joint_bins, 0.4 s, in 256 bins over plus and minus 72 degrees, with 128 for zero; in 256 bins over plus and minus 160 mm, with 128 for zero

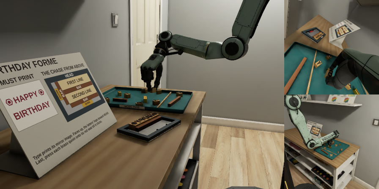R joints 2 10 91 40 -93 -76, 538 122 76, 1 5 -100, 18 98 5, 13, tips 20 32 149, 21 77 150, 8 53 78, -13 50 69. Torso joints 725. Base. Camera -53 1205 349, 50 -83 -24, -86 -51 0

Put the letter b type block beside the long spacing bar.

105 109 150 113 160 175 0 128 128 128 128 128 128 128 128 128 128 128 128 128 128 128 128
